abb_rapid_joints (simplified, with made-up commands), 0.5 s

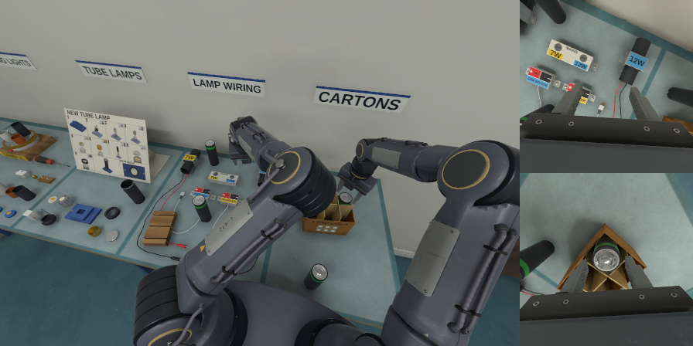R joints -8 46 -6 83 -20 54 51, 547 -186 164, -1 0 -100, -58 -81 1, 58. L joints 129 -70 97 94 62 51 -20, 571 210 215, 32 12 -94, 35 -94 0, 74. Torso joints 590. Base. Camera 49 19 800, 62 16 -77, 25 -97 0
T_ROB_R: MoveAbsJ [-7.5,46.3,-6.0,82.6,-19.8,54.4,51.0], v10, fine, tool0;
T_ROB_R: g_MoveTo 58.0;
T_ROB_L: MoveAbsJ [129.2,-70.5,96.5,93.7,61.8,50.8,-20.1], v10, fine, tool0;
T_ROB_L: g_MoveTo 73.6;
Set_torso [590.2];
Set_base [0.0,0.0,0.0];

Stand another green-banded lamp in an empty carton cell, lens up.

T_ROB_R: MoveAbsJ [-7.6,43.0,1.7,85.3,-25.1,58.0,59.2], v100, fine, tool0;
T_ROB_R: g_MoveTo 74.0;
Set_base [0.1,0.1,0.0];
